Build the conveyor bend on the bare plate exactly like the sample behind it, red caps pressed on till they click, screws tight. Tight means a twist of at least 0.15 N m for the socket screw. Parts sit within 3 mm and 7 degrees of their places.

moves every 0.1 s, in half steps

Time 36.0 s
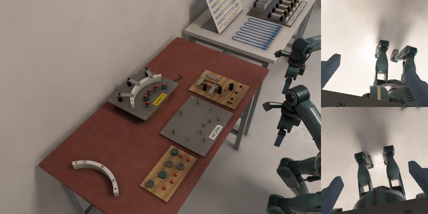C548 R643743506501600499545500589111e707706541 L615739431500600500545500589110e648715371

hold
R500496500 L500496500
R500484500e500484500 L500484500e500484500
R500470500e500468500 L500470500e500468500
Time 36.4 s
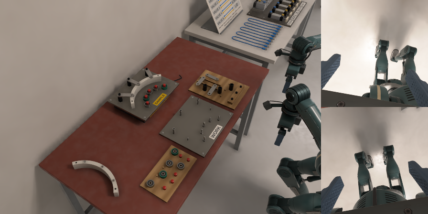C548 R643741506501600499545500589111e707705541 L615736431500600500545500589110e648714371

R500458500e500460500 L500458500e500458500
R500450500e499458497 L500450500e501456504
R500450500e499458497 L500450500e501456504
R500456500e500458500 L500456500e500458500
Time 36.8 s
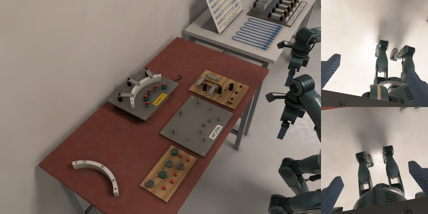C548 R643730506501600499545500589111e706696541 L615726431500600500545500589110e648705371

R500458500e500458500 L500458500e500458500
R500460500e500458500 L500460500e500458500
R500460500e500460500 L500460500e500460500
R500460500e500460500 L500460500e500460500
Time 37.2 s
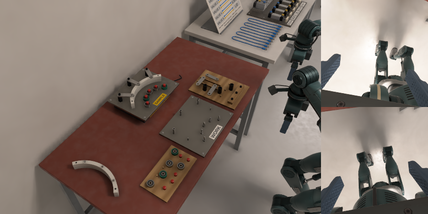C548 R643721506501600499545500589111e707687541 L615717431500600500545500589110e648696371

R500460500e500460500 L500460500e500460500
R500462500e500460500 L500462500e500460500
R500468500e501460503 L500468500e499462496
R500482500e501468504 L500482500e498472493
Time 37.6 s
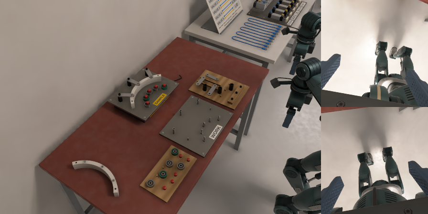C548 R643713506500600499545500589111e707678541 L615709431500600500545500589110e648687371

hold
L500500500
hold
hold
hold
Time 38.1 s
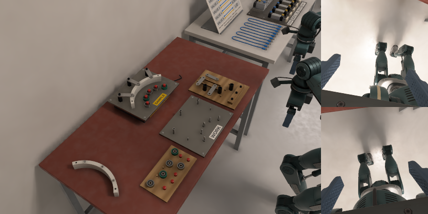C548 R643713506501600499545500589111e707676541 L615709431500600500545500589110e648685371

hold
L497498497502498501500
L493496489504494501500
L486494478506492502500
L481494470508488503500e511510480
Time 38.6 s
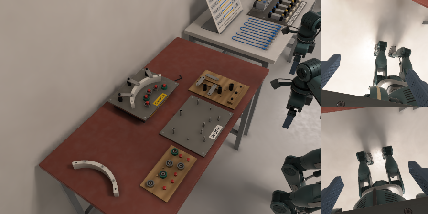C548 R643713506501600499545500589111e707676541 L614708429499600503542498591110e648687369

L475494462509484503500e517510476
L472492452512480502500e515516469
L467494442514478503500e514522465
L464498433516476503500e515528461
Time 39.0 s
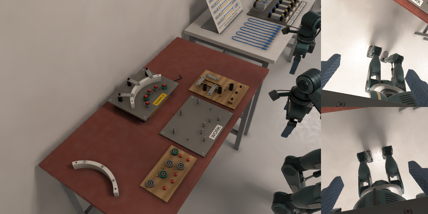C548 R643713506501600499545500589111e707676541 L607707419496599512529490595110e651690362

L462502426518474502500e517534457
L461508417521470501500e515540455
L459516410521470501500e515546455
L458526405522470499500e513552456
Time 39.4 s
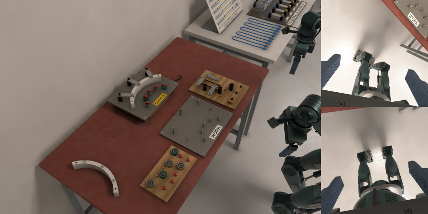C548 R643713506501600499545500589111e707676541 L599708400491596526508475596110e655699352

L458538407523470495500e508558458
L457552409523470493500e503564461
L456566413522472493500e497568465
L456576424520474490500e491570471
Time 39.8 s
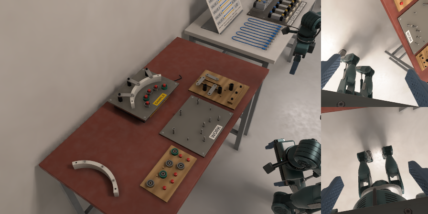C548 R643713506501600499545500589111e707676541 L591717382488591539488459591110e655714343

L454588436520476486500e486572478
L454598450518480485500e475574485
L453604465516484484500e473572493
L451606483514488484500e461568502
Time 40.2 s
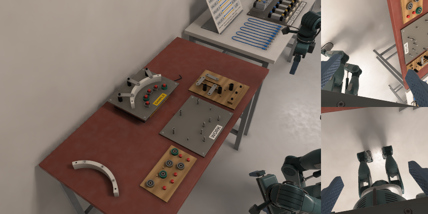C548 R643713506501600499545500589111e707676541 L579740368490584553467447578110e650730340

L451606500510490482500e457564509
L451602519504494482500e451556519
L453596533499498483500e447550526
Re501498498 L454588543497502484500e445540532
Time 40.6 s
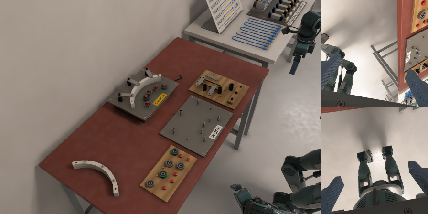C548 R643713506501600499545500589111e707676541 L568763371499582557456449574110e639743344

L454576550494504487500e445528536
L452568560489506490500e441520543
L456558561484508492500e442510546
L460542554482508496500e449498544
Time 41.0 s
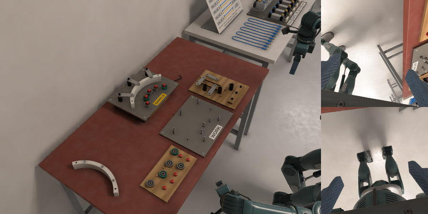C548 R643713506501600499545500589111e707676541 L558778383508586550455458579110e627747353

L462528548482508498500e453488545
L464516545477508499500e456484548
Re502500501 L466506537476508502500e460480548
L468498531475508504500e467478546
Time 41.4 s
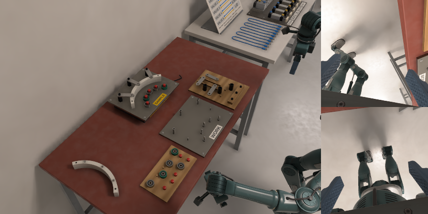C548 R643713506501600499545500589111e707676541 L550782393512593536460472587110e617744364

L468490525475506506500e473468543
L470482519476504509500e477466537
L472476514478504509500e485470533
L476474509478504509500e485472531
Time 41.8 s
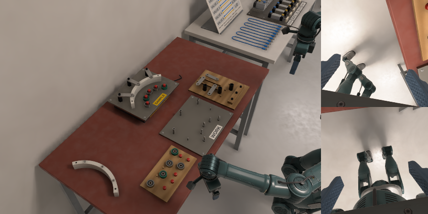C548 R643713506501600499545500589111e707676541 L544780397509598520464485592110e612737373

L478472503480502508500e488470530
L480474502485500507500e492474523
L483476501487500508500e494476519
L487480500487500506500
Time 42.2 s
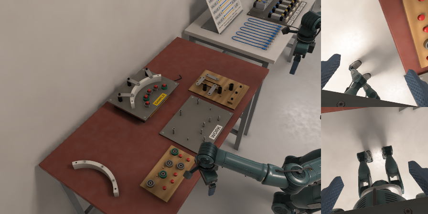C548 R643713506501600499545500589111e707676541 L540774398503600506466495594110e610731378

R500500500 L492484499490500505500
L496490501
L498494499
hold
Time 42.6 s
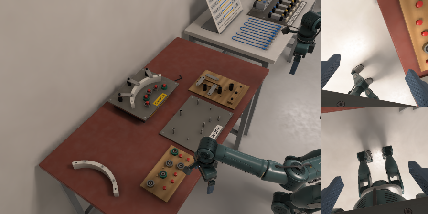C548 R643713506501600499545500589111e707676541 L538771398500600500466500594110e609730380

hold
hold
B501501499
B503504498
B507508496
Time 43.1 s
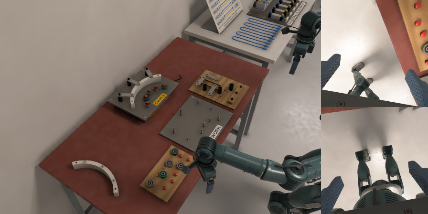C548 R642713506500600499546500589111e706676541 L537770398500600500467500594110e608729380

B510512493
B514515491
B517519489
B519522487
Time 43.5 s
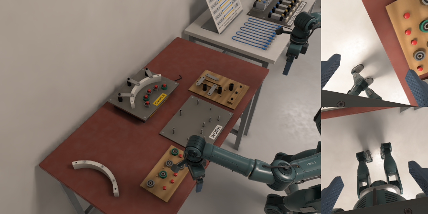C548 R634713505500600499548501588111e700676538 L526771400500600500469500595110e598730379

L498502499 B522525486
B524528484
B527531482
B529532481
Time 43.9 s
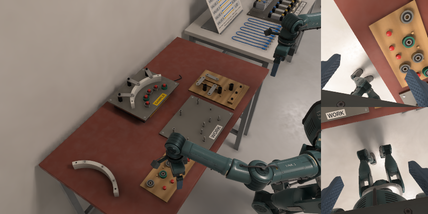C548 R621713503500600499553500585111e690676533 L507771403500600500474500597110e580730379

B531534481
B531535480
B532536479
B533537478
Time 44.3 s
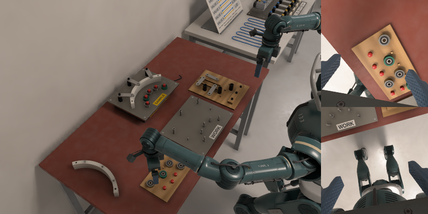C548 R605713501500600499558500582111e675676527 L485771409500600500480500598110e556730381

B534537478
B534537478
B533537479
B531536480
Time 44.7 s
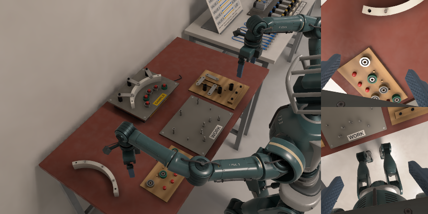C548 R587713501500600499563500578111e659676522 L461771417500600500487500599110e530730384

B530534480
B529532481
B527530482
B524528484
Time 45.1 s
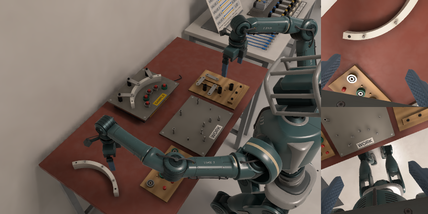C548 R572713502500600499568500574111e645676518 L442771425500600500493500600110e508730388

B522525486
B520522487
B517519489
B513516491
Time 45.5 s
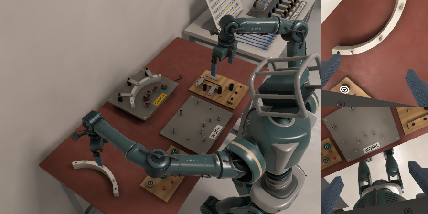C548 R562713502500600499570500571111e635676516 L429771431500600500496500600110e493730392

B510512493
B507508495
B504504498
hold
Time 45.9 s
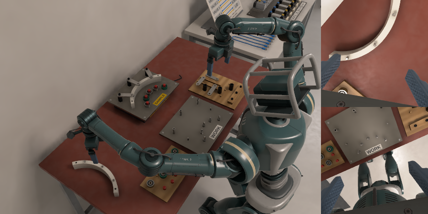C548 R559713503500600499571500570111e631676515 L426771433500600500498500600110e488730393

hold
hold
hold
hold
R500520519500502500495 L500510500500510500485
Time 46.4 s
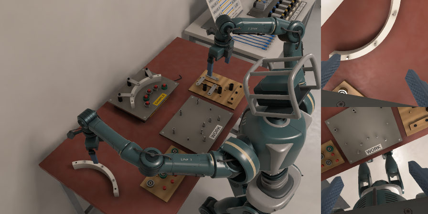C548 R559713503500600499571500570111e631676515 L426771433500600500498500600110e488730393

R499542540500506500485 L499520502500522500470
R499560559500508500500 L499524504500526500500
R499572571500510500486e512522540 L497522501500526500468
R500578576500512500500e511524537 L498524499500526500500
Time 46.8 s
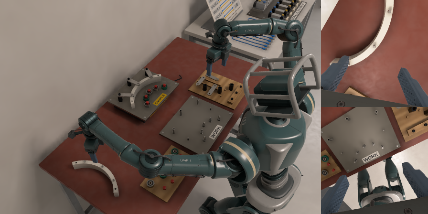C548 R559726514501600499575500566087e633680523 L425775433500600500515500599079e487732393

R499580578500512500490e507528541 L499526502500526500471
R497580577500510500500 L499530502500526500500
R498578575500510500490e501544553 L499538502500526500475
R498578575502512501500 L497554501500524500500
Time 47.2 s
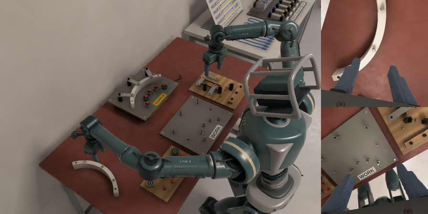C548 R559744531501600499580500559068e634688533 L425782433500600500535500594043e487734392

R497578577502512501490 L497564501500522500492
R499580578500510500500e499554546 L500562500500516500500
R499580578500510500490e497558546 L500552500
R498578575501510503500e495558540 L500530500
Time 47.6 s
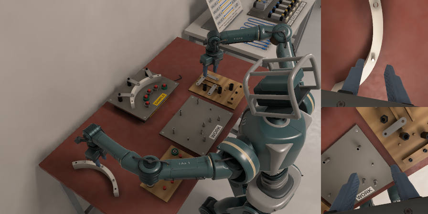C548 R559762548501600499585500552050e633699543 L425795433500600500545500589035e487739391

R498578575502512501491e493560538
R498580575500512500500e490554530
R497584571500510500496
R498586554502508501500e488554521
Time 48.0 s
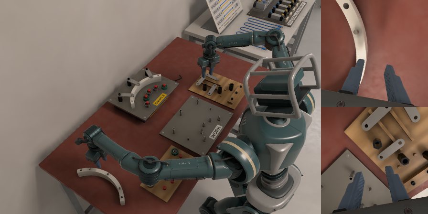C548 R559780565501600499589500545037e630711550 L425797433500600500545500589035e487740391

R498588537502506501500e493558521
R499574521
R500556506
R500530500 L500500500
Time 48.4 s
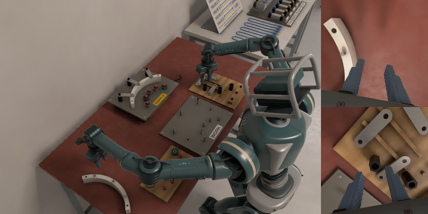C548 R559796570501600499590499543037e628721553 L425797433500600500545500589035e487740391

hold
hold
R502514501 L503478497
R503528503500502500500 L510460489500502500500
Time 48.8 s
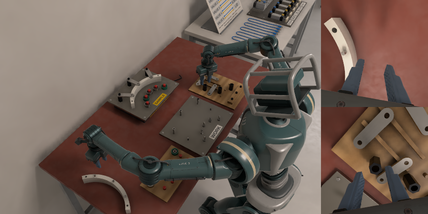C548 R559798570501600500590499543037e628722554 L425796433500600500545500589035e487739390

R503534503 L529468464500508500500
R500534500 L547490438500512500500
R499532497 L555508426501512498500
R500526500 L555520430501512498500
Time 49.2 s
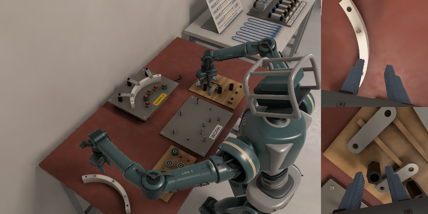C548 R559806570501600500591499542037e627726554 L434792422500600500552500586035e491739373

R501516503 L543528449501510498500
L525528469501506498500
L511518487
L503506497500502500500
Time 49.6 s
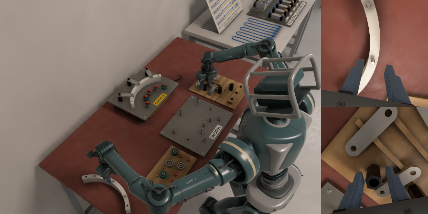C548 R559808570501600500591499542037e627727555 L440797414500600501556500583035e495742363

hold
R500498500500500500464 L500500500
hold
hold
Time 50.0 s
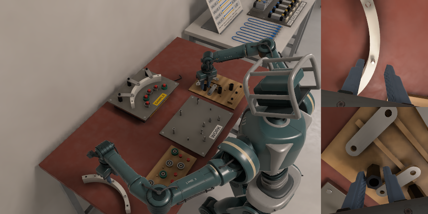C548 R559808570501600500591499542030e627727555 L441797414500600500557500582035e495742363

hold
hold
hold
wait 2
R499476497 L499522496500498500500
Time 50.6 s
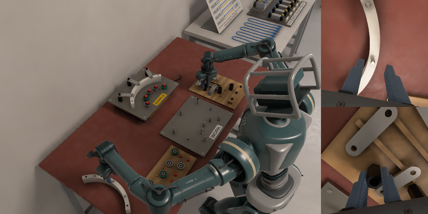C548 R559807570501600500591499542022e627727555 L441797414500600501556500583035e495742363

R496448494 L500542494
R484432473500504500500 L500550494500498500500
R471434448500510500500e484460484 L501548498
R457454426500512500500e467462478 L500546500
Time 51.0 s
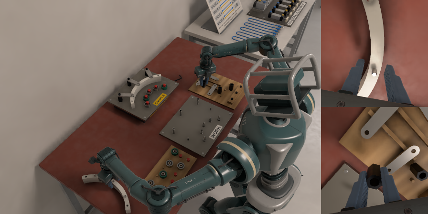C548 R554794562501600500593499537022e627720552 L441808413500600500555500583035e495744363

R449480413500514500500e453476478 L500538500
R447496408498516499500e447484476 L500522500
R447498408498516499500e444486472 L500506500500500500465
R447498408500516500500e443488468
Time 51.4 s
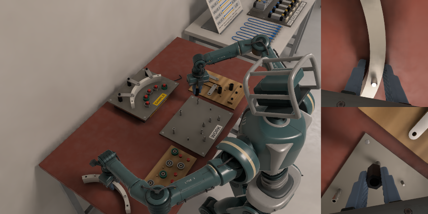C548 R544792545501600500596499528022e615716547 L441812413500600500555500583030e495744364

R447496408499516502500e442490465
R447496408499516502500e441492461
R446496410500516500500e439494456
R445496407500516500500e436498451
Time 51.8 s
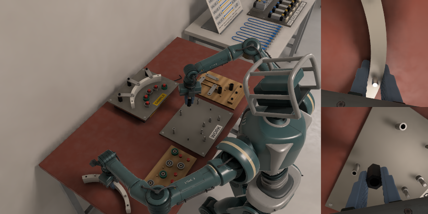C548 R530791522501600500599499514022e602714538 L441812413500600500555500583019e495744364

R445496407499516502500e442500448
R447498408499516502500e442502442
R446498410500516500500e441508438
R446498410500514500500e443510432
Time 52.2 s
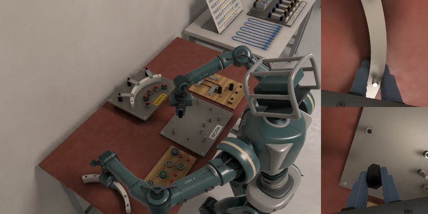C548 R518791502501600500600499501022e588715525 L441812413500600500555500583019e495744364

R451502416499514502500
R461510434499512502500
R476516458500508500500
R489512482
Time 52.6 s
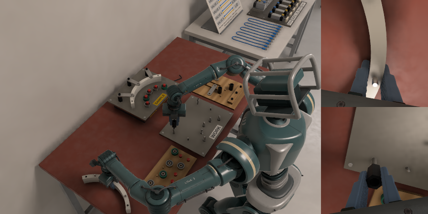C548 R511793489501600500600499494022e579718513 L441812413500600500555500583019e495745364

R498504495
hold
hold
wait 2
R499512502
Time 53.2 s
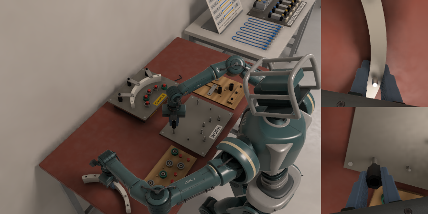C548 R511793489501600500600499494022e579719513 L441812413500600500555500583019e495745364

R499522502
R499520502
R500512500
R500510500
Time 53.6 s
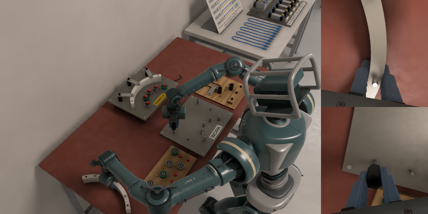C548 R510797489501600500600499494022e578721513 L441812413500600500555500583019e495745364

R500510500
hold
hold
R500502500
R500496500
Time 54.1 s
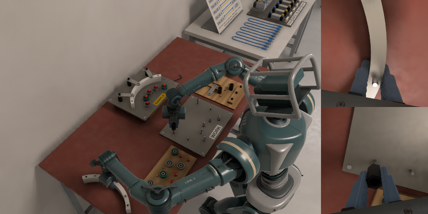C548 R510797489501600500600499494022e578721513 L441812413500600500555500583019e495745364

R500494500
R503496499
R503502499
R500506500
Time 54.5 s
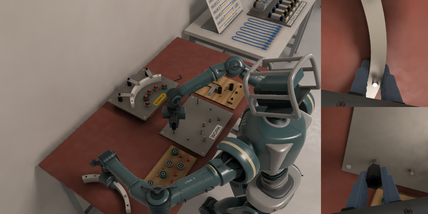C548 R511797489501600500600499494022e578721513 L441812413500600500555500583019e495745364

R499508502
R500508500
R500506500
hold
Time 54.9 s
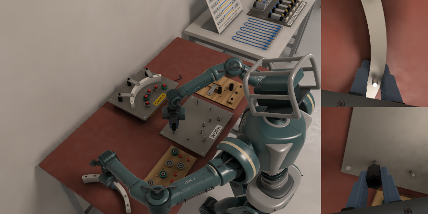C548 R511799489501600500600499494022e578722513 L441812413500600500555500583019e495745364

hold
hold
R500516500
R500534500 L500494500
R500540500e495532509 L501472503
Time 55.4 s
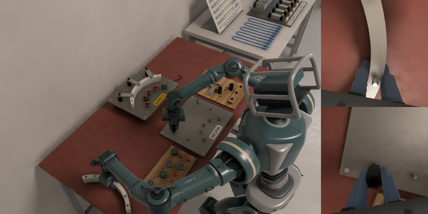C548 R511802489501600500600499494022e577724513 L441812413500600500555500583019e495745364

R500534500 L508448509499496502500
R502520501 L530440531499484502500
R502506501500500500510 L553448554500474500500
R500502500500500500508 L569466570500468500500e496486511
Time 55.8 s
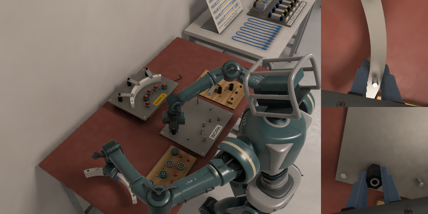C548 R511807489501600500600499494022e577728514 L447801420500600500545500589019e495743363

R500496500 L575484578502466501500
R504472501 L578492581502464501500
R510450508 L579494580500464500500
R531446534500498500500 L579494580500464500500
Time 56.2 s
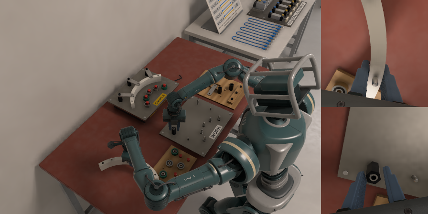C548 R511802490501600500600499494030e578724515 L464798437499600500520500598019e493741368

R554454559498496499500 L579494580500464500500
R567472576498494499503 L579494580500464500500e481486557
R574490580500494500500 L579492580502462501500e482482566
R576498581500496500500 L577492579502462501500e484486566
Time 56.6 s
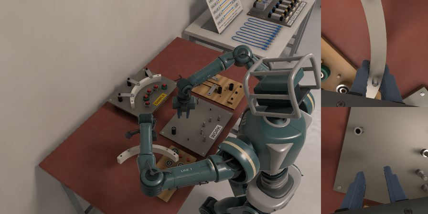C548 R523795503500600499600500497033e592716530 L479797453499600500495500600019e489738381

R575500583500496500500 L577494579503464499500e487486576
R575500583501494498500 L577494579501464498500
R577500583501494498500e581492549 L579492580500464500500
R575498583500494500500e583492543 L579492580502464501500
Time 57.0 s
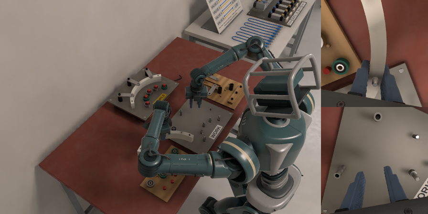C548 R540795521500600500600500501033e609714543 L496796470500600500467500594019e486735399

R576498581501494498500e584498539 L577494577502462501500
R575498583501496498500e585504535 L577494579501462498500
R576500581500496500503e585508529 L577492579501464498500
R575500583500494500500e585510523 L579492580502464501500
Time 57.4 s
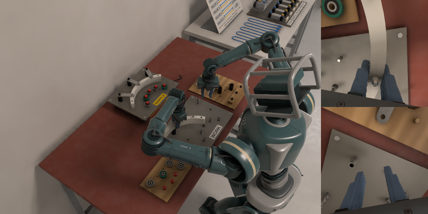C548 R559795541500600499600500505036e629714551 L515795490500600500439500579019e489733420

R574498580501494498500e583514518 L577494577502464501500
R574500580501494498500e582532519 L575498576501464498500
R569502576e577538516 L569504570501466498500
R555512561500498500500e552526507 L550518551502478501500
